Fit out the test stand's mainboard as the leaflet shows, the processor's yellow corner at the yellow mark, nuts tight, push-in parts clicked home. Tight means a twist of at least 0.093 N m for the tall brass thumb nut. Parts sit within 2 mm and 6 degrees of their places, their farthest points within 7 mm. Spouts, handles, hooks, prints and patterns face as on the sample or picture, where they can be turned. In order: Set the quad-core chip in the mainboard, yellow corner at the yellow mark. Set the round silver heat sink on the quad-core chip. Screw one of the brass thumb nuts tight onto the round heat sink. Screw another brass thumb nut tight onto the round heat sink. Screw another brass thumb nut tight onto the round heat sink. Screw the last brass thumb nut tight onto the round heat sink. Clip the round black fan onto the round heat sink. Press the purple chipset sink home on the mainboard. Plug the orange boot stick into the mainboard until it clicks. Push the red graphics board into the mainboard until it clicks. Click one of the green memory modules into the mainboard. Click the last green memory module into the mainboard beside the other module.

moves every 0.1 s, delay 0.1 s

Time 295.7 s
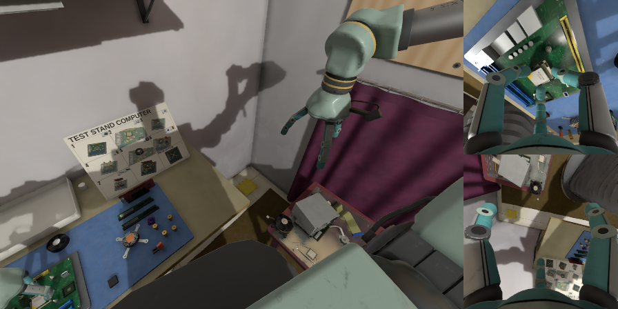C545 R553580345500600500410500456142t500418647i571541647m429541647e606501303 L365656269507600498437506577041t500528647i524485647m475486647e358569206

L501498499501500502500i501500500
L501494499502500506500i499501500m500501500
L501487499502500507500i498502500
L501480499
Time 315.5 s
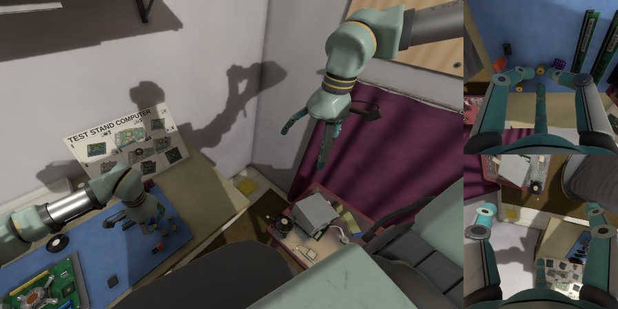C545 R553581345500600500410500456142t500418647i571541647m429541647e606501303 L430652320500600500405500533024t500520646i518490646m483490646e384586267

L500516499
hold
hold
hold
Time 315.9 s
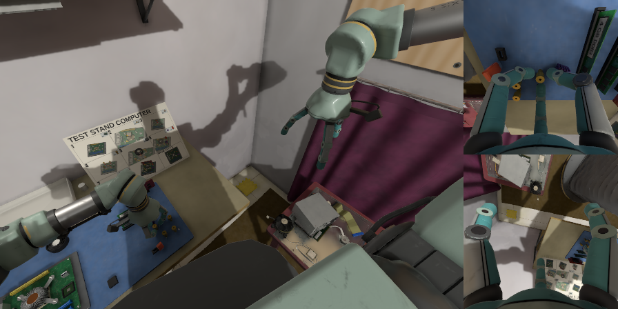C545 R553581345500600500410500456142t500418647i571541647m429541647e606501303 L430658319500600500405500533024t500520646i518490646m483490646e385589266

L499501499
hold
hold
L500501499
hold
hold
L499501499
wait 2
Lt500496500i496502500m504502500
hold
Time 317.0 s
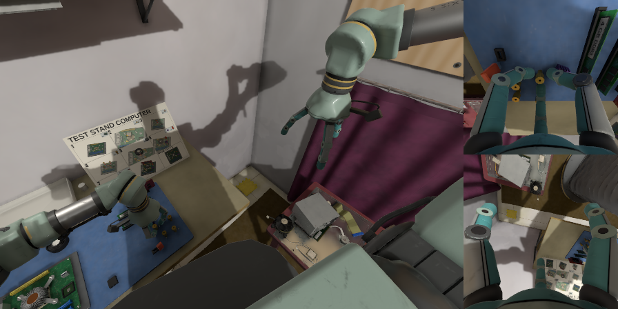C545 R553581345500600500410500456142t500418647i571541647m429541647e606501303 L430658320500600500405500533024t500520646i517490646m483490646e385590266

Lt500496500i496502500m504502500
Lt500496500i496503500m504502500
Lt500498499i497502498m503502498
Lt500495498i493504496m507504496
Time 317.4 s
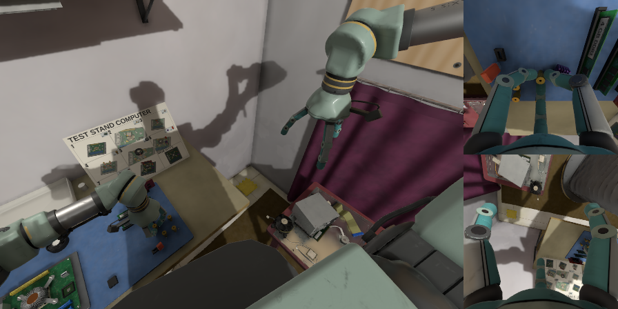C545 R553581345500600500410500456142t500418647i571541647m429541647e606501303 L430658320500600500405500533013t500514646i513493647m487493647e385590266

Lt500492496i489506494m511506494
Lt500491496
Lt500492496
hold
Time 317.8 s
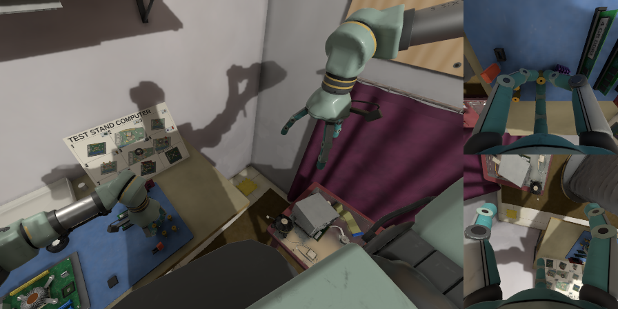C545 R553581345500600500410500456142t500418647i571541647m429541647e606501303 L430658320500600500405500533010t500513646i511494645m489494645e385590266

hold
L500495498m509506495
L500489498
L500479499
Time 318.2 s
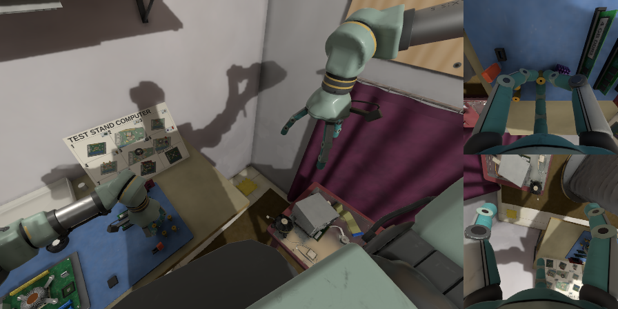C545 R553581345500600500410500456142t500418647i571541647m429541647e606501303 L430657320500600500405500533010t500513646i511493645m489494645e385589266

L499472498500499500500
L496463497500494500500
L490459493500487500500
L475466484500474500500
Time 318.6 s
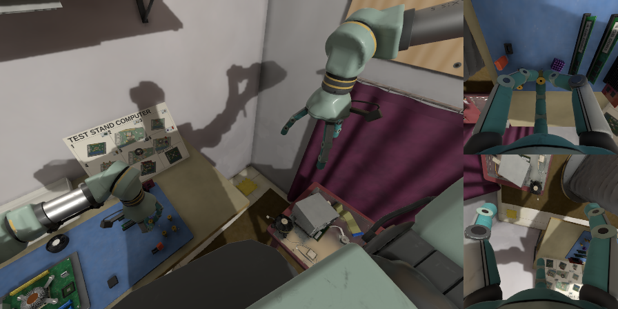C545 R553581345500600500410500456142t500418647i571541647m429541647e606501303 L430647319500600500404500529010t500513646i511493645m489494645e383584267

L460478474500462500500
L447490467500454500500
L443497464500451499500
L442500464500450499500
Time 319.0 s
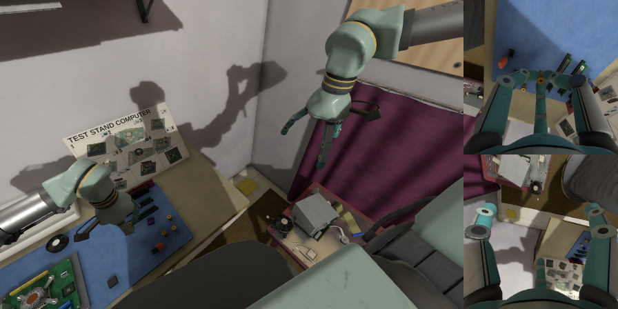C545 R553581345500600500410500456142t500418647i571541647m429541647e606501303 L419639312500600500400500493010t500513646i511493645m489494645e374581257

L442501464500450500500i491507495
L442501464499450500500
L442501464500450500500
L442501465500450500500
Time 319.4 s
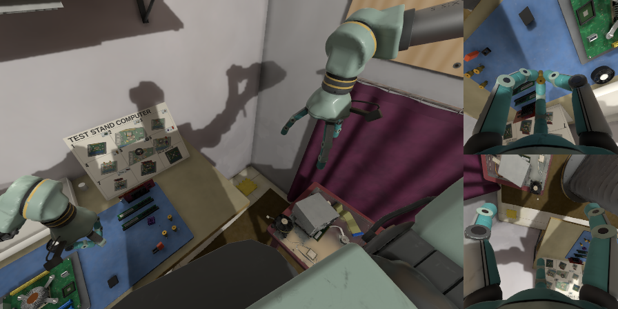C545 R553580345500600500410500456142t500418647i571541647m429541647e606501303 L397639299500600500427500432010t500513646i511494646m489494645e366582238

L443501464500450501500
L443502465500450501500
L446505466500452500500
L456513472500458500500
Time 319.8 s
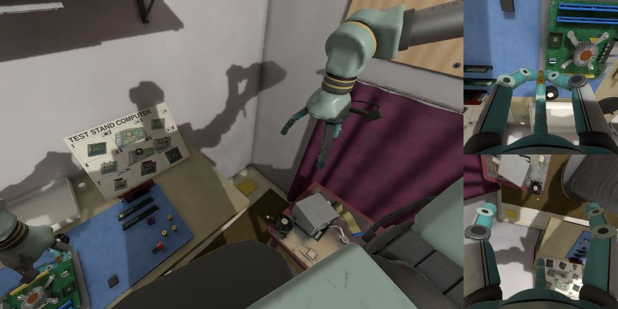C545 R553580345500600500410500456142t500418647i571541647m429541647e606501303 L377639287500600500478500402010t500513646i512494646m489494645e362582220

L469520480500467500500
L484523489500480501500
L493521495
L499514498
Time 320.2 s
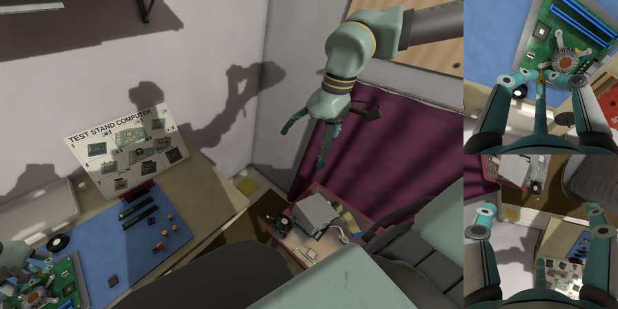C545 R553580345500600500410500456142t500418647i571541647m429541647e606501303 L366645281500600500515500401010t500513646i512494646m489494645e362584211

hold
L501503499500500500500
hold
hold
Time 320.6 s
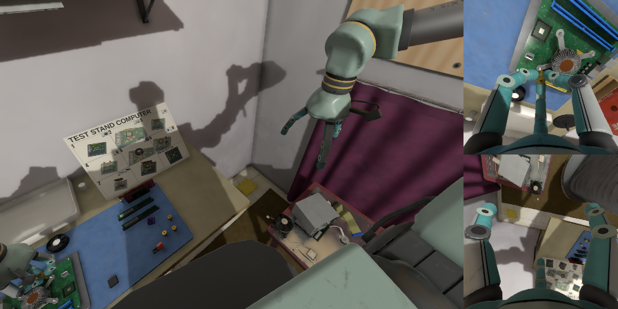C545 R553580345500600500410500456142t500418647i571541647m429541647e606501303 L366648281499600500516500401010t500513646i512494646m489494645e363585210

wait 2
L501501500
L501502501
L501505500
L500507500t500492496m508507496
L500508499
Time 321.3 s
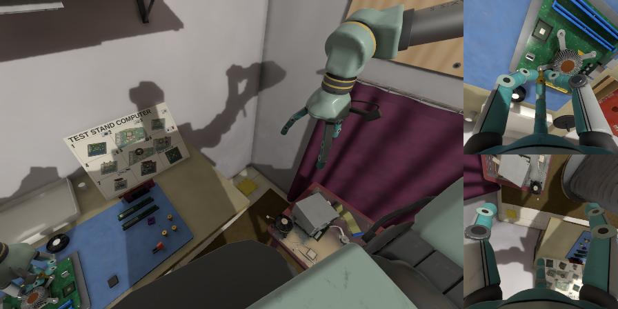C545 R553580345500600500410500456142t500418647i571541647m429541647e606501303 L366649281500600500516500401010t500513646i512494646m489494645e363586211

L500508499
L500507499
L500506499
L501500499
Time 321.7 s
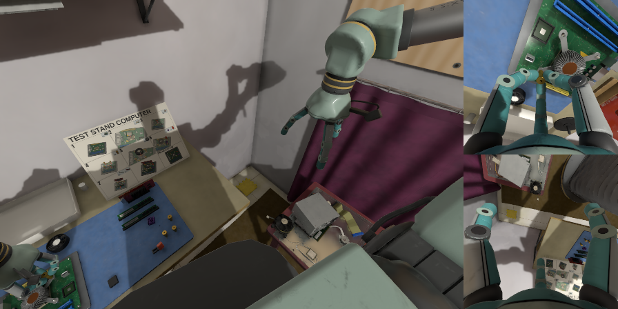C545 R553580345500600500410500456142t500418647i571541647m429541647e606501303 L366651281500600500515500401010t500513646i511494646m489494646e363587211

hold
hold
L500501498m509506494
hold
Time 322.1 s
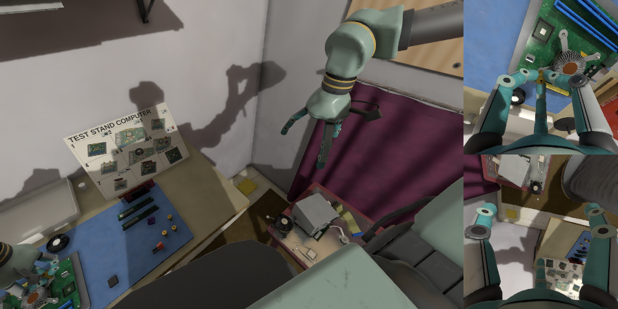C545 R553580345500600500410500456142t500418647i571541647m429541647e606501303 L366651281500600500516500401010t500513646i511494646m489494646e363587211

hold
L500501498500513500500
L500501498500529500500t500490495i489508493m511507493
L500501498500548500500
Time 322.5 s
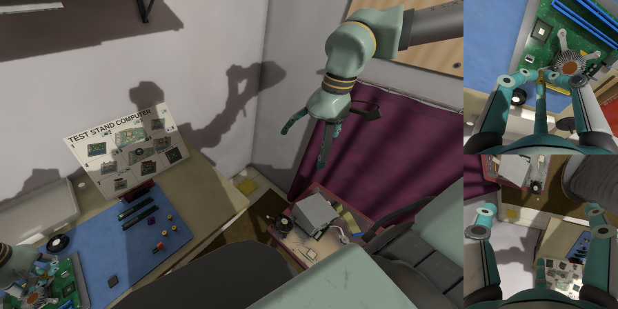C545 R553580345500600500410500456142t500418647i571541647m429541647e606501303 L366651281500600500508500400010t500513645i511494646m489494646e363587210

L500501498500562500500
L500501499500571500500m511508493
L500501499500574500500
L500501499500575500500
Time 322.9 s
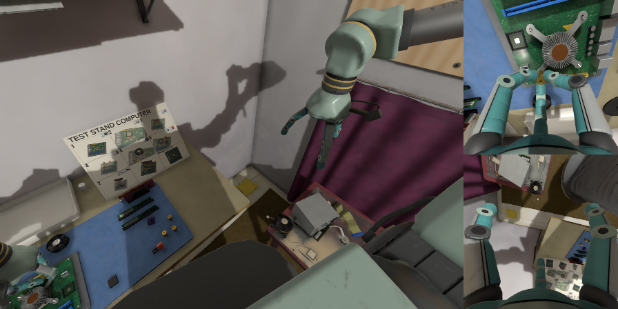C545 R553580345500600500410500456142t500418647i571541647m429541647e606501303 L366651281500600500440500420009t500513645i511494646m489494645e362583211

L500501499500575500500
L499501499500575500500
L499501499500575500500
L500501499500575501500
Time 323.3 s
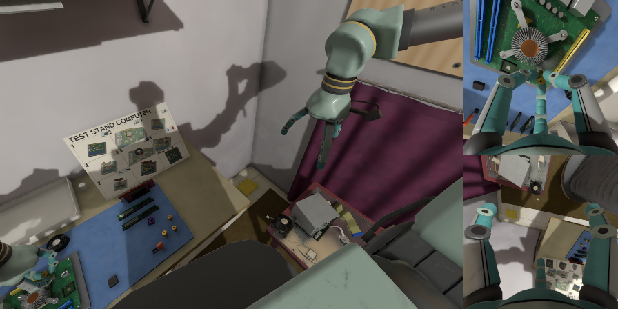C545 R553580345500600500410500456142t500418647i571541647m429541647e606501303 L366651281500600500400500496009t500513645i511494646m489494645e360579212

L500501499500575501500
L500501499500575500500
L500501499500575500500
L500501499500575500500
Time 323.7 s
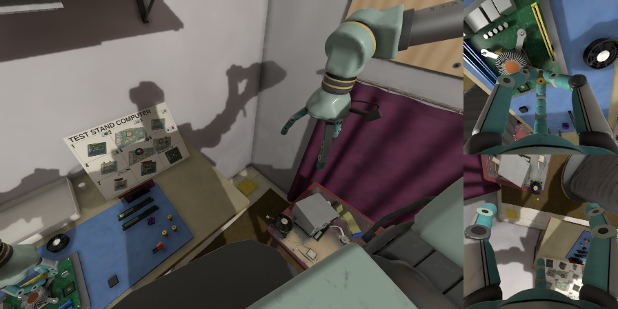C545 R553580345500600500410500456142t500418647i571541647m429541647e606501303 L366651281500600500434500575009t500513645i511494645m489494645e359575213

L500501499500575500500
L500501500500575500500
L500501500500575500500
L500501499500575500500i490509493m512507493
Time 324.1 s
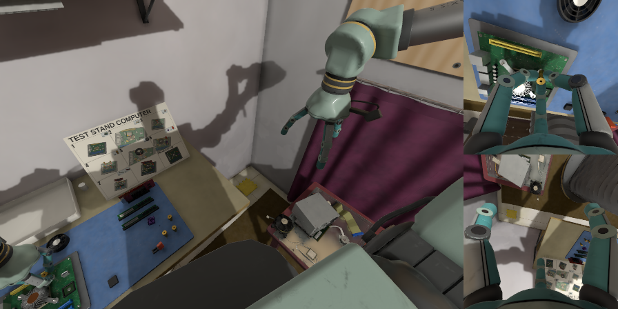C545 R553580345500600500410500456142t500418647i571541647m429541647e606501303 L366651281500600500506500600009t500513645i511494645m489494645e359572214

L501501499500575500500
L501501499500575500500
L501501499500575500500
L501501499500575500500
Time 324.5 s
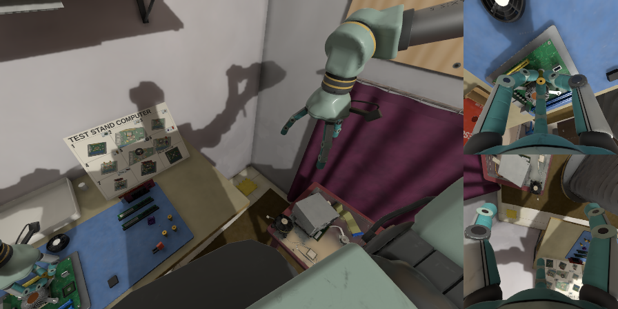C545 R553580345500600500410500456142t500418647i571541647m429541647e606501303 L366651281499600500587500549009t500513645i511494645m489494645e358569215

L501501499500575500500e498487505
L501501499500575500500
L501501499500575500500
L501501499499574500500
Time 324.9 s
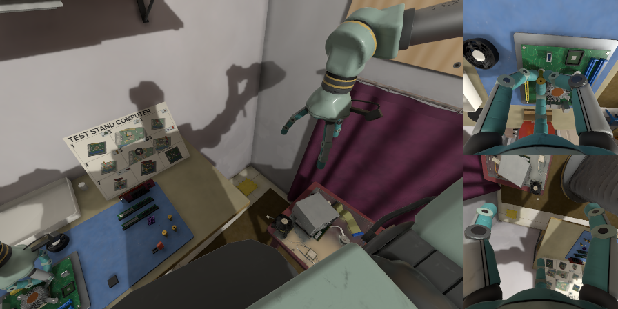C545 R553580345500600500410500456142t500418647i571541647m429541647e606501303 L366651281500600501593501463009t500513645i511494645m489494645e358565216

L501501499499570500500
L501501499500550500500
L501501498500527500500
hold
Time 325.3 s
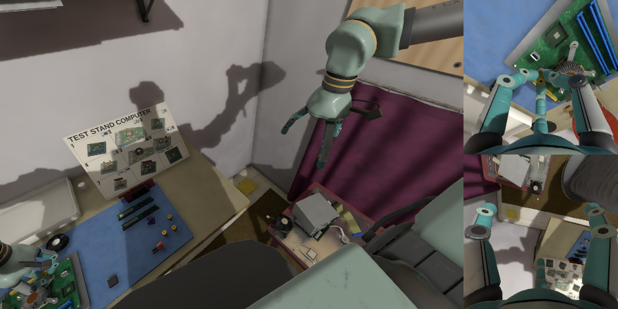C545 R553580345500600500410500456142t500418647i571541647m429541647e606501303 L366651281500600500544500410009t500513645i511494645m489494645e358563218

hold
hold
hold
L501501498500496500500t500495498i495505497m506504497
L501500498500491500500t500501500i499500500m501500500
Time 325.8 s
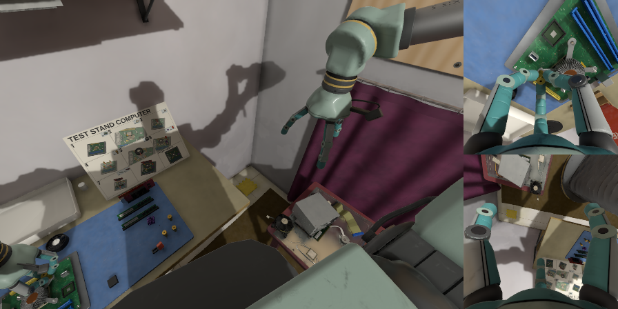C545 R553580345500600500410500456142t500418647i571541647m429541647e606501303 L366651281500600500540500408009t500513645i511494645m489494645e358562217

L501500498500478500500t500502500i501499500m499499500
L501499499500463500500t500503500i502499500m498499500
L501499499500447500500t500503500i502499499m498500499
L500498500500436500500t500502500
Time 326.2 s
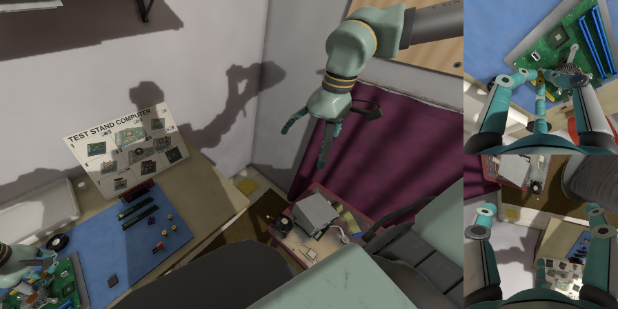C545 R553580345500600500410500456142t500418647i571541647m429541647e606501303 L367650281500600500559500419014t500515645i513492646m487491646e358563217

L500499500500430500500
L500499500501428500500
L500500500500427500500t500501501i501499501m498499501
L500501500500427500500t500502501i502499501
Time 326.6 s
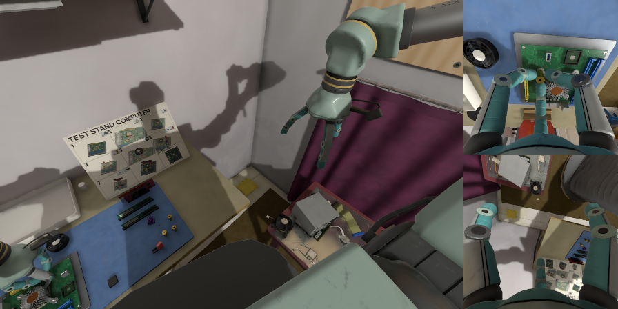C545 R553580345500600500410500456142t500418647i571541647m429541647e606501303 L366650281500600500599500485017t500517645i514492645m486492645e358566216

L500501500500427500500m498499501
L500501500501427500500
L500500499500427500500t500501500
L501501499500427500500m499499500
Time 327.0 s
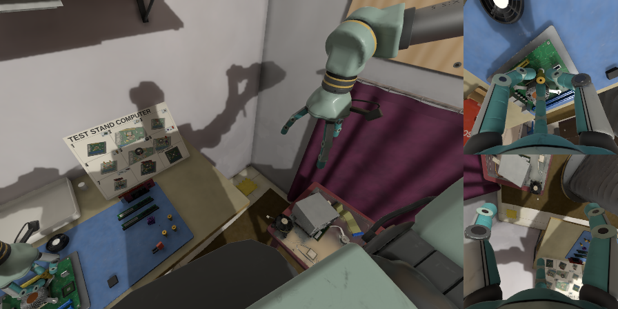C545 R553580345500600500410500456142t500418647i571541647m429541647e606501303 L366650281500600500576500565020t500518646i516491646m484491646e358569215

L500501499500427500500e501504499
L500501499500427500500
L500500499500427500500
L500501499500427500500
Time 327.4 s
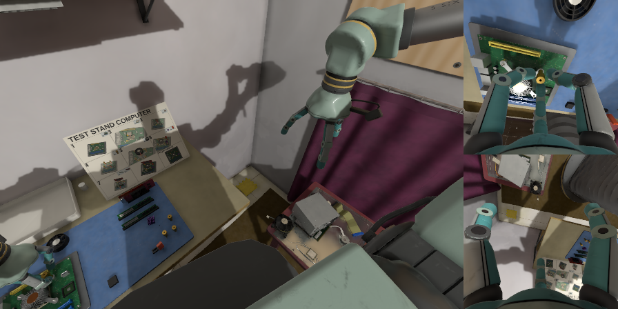C545 R553580345500600500410500456142t500418647i571541647m429541647e606501303 L366650281500600500499500600022t500519646i516491646m483490646e359571214

L500501499500427500500
L501501499500427500500
L500500499500427500500
L501500499500427500500
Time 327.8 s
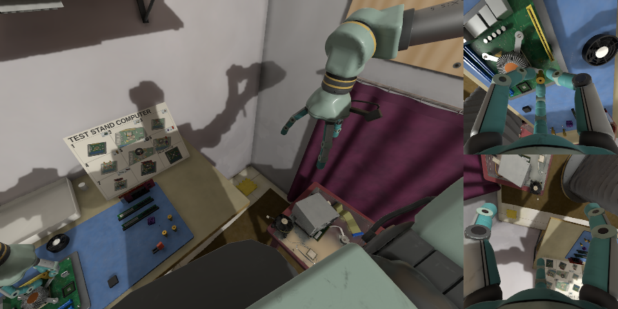C545 R553580345500600500410500456142t500418647i571541647m429541647e606501303 L366650281500600500430500572022t500519646i516491646m483490646e359575213

L500500499500427500500
L501501499500427500500
L500501498500427500500
L501501498500427500500
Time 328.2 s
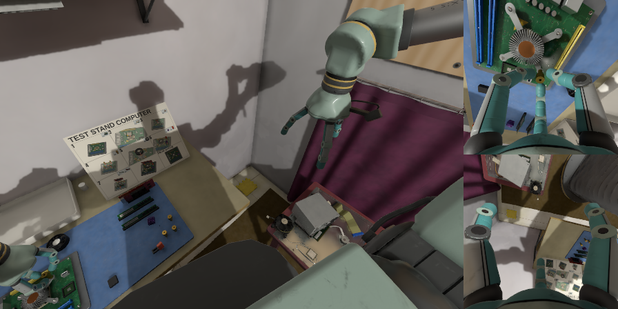C545 R553580345500600500410500456142t500418647i571541647m429541647e606501303 L366650281500600500402500483022t500519646i516491646m483490646e360578212

L501502498500426500500
L501503499500426500500
L501503500500427500500
L501503499500431500500
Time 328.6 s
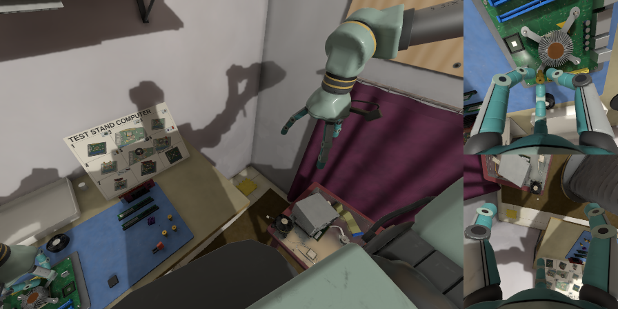C545 R553580345500600500410500456142t500418647i571541647m429541647e606501303 L366650281500600500450500413022t500519646i516491646m483490646e362583211

L500502499500451500500
L500502499500474500500
hold
L501501499
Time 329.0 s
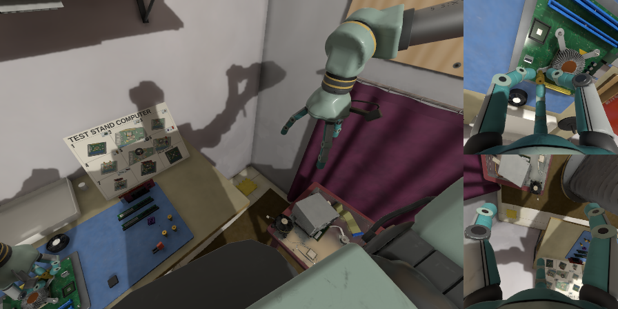C545 R553580345500600500410500456142t500418647i571541647m429541647e606501303 L366651281500600500511500401022t500519646i516491646m483490646e363587211

hold
hold
L500501499500501500500t500496500i497502500m504502500
L500501499500502500500
L500500499500505500500t500496500i496502500m504502500
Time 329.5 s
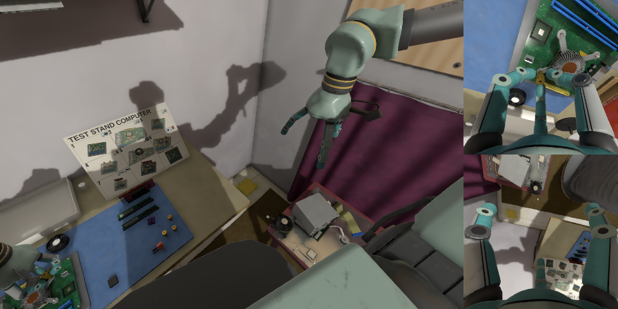C545 R553580345500600500410500456142t500418647i571541647m429541647e606501303 L366651281500600500513500401020t500518646i516491646m484491646e363587211

L500500499500509500500t500496500i496502500m504502500
L500500499500523500500t500496500i496502500m504502500
L500501499500538500500t500496500i501500500m504503500
L500501499500554500500t500497498i495503497m505503497
